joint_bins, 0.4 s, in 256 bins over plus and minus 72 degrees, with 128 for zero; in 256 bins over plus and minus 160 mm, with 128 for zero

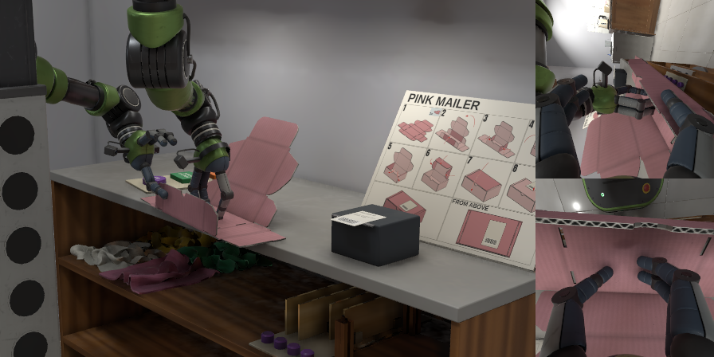R joints -44 4 73 -28 -105 -45, 357 -21 19, 0 0 -100, 2 100 0, 33, tips 0 -25 144, 12 25 145, -12 25 145. L joints 13 -15 87 37 -88 -115, 304 71 105, -11 -98 -18, 1 18 -98, 102, tips 0 61 145, 12 -58 147, -12 -58 147. Torso joints 827. Base. Camera -735 -1424 476, 65 73 -21, 75 -67 0

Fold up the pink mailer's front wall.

128 128 128 128 128 128 78 128 128 128 128 128 128 128 128 128 132 125 132 127 126 125 193 128 126 128 128 128 128 128 128 128 128 128 128 128
